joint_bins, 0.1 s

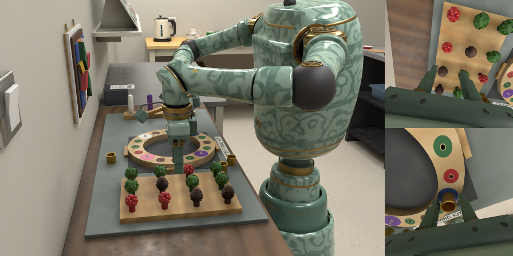R joints 77 34 -89 114 -132 104 61, 364 -101 58, -19 5 -98, -25 -97 0, 40. L joints 92 64 -88 105 120 -105 72, 471 345 144, 0 0 -100, -4 -100 0, 48. Torso joints 308. Base. Camera 563 1165 557, -14 -92 -36, -99 15 0

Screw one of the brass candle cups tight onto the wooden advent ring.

133 125 122 127 130 128 110 92 128 128 128 128 128 128 128 112 128 128 128 128
